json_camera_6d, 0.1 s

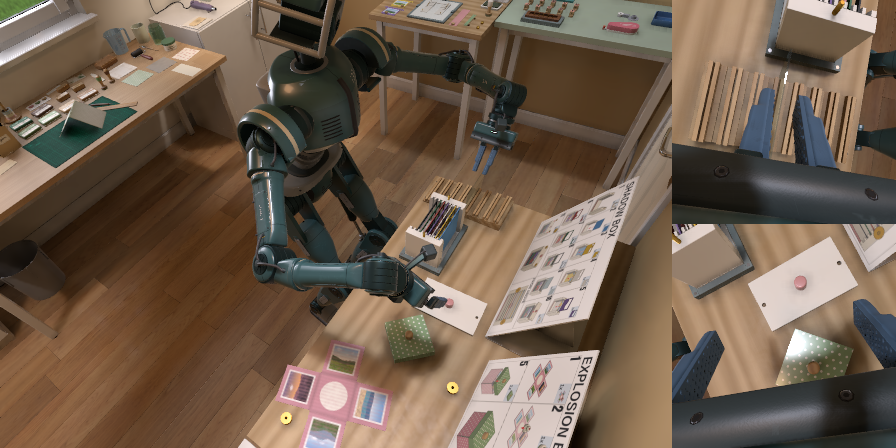R 189 136 924, 52 19 83, 65 55 -53, 110. L 410 -157 1173, -25 89 37, -82 -40 41, 18. Base. Camera 1011, -12 -63 -77
{"right": {"position": [0.189, 0.136, 0.924], "rotation": [0.556, -0.816, -0.162, 0.645, 0.546, -0.535], "gripper": 0.110}, "left": {"position": [0.410, -0.157, 1.173], "rotation": [-0.512, 0.199, -0.836, -0.820, -0.401, 0.408], "gripper": 0.018}, "base": [0.000, 0.000, 0.000]}

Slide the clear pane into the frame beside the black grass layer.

{"right": {"position": [0.189, 0.136, 0.924], "rotation": [0.555, -0.816, -0.162, 0.645, 0.545, -0.535], "gripper": 0.110}, "left": {"position": [0.410, -0.151, 1.180], "rotation": [-0.513, 0.199, -0.835, -0.821, -0.400, 0.408], "gripper": 0.018}, "base": [0.000, 0.000, 0.000]}
